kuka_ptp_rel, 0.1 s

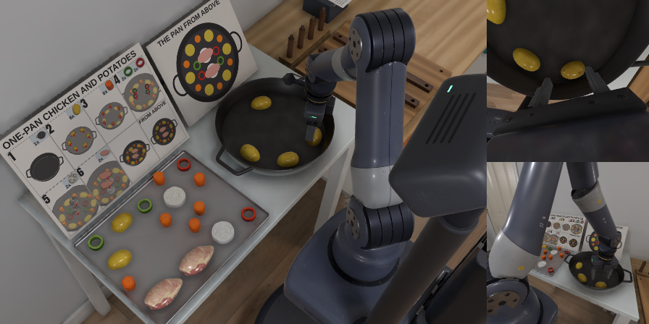R joints 35 34 104 0 41 -63, 375 -220 926, 1 0 -100, 47 -88 0, 67. Torso joints 548. Base. Camera -67 578 2072, 36 -43 -83, -75 -66 1

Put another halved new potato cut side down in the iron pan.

PTP_REL {A1 -3.38, A2 -1.32, A3 0.63, A4 -0.08, A5 0.63, A6 4.36}
GRIP(68.6)
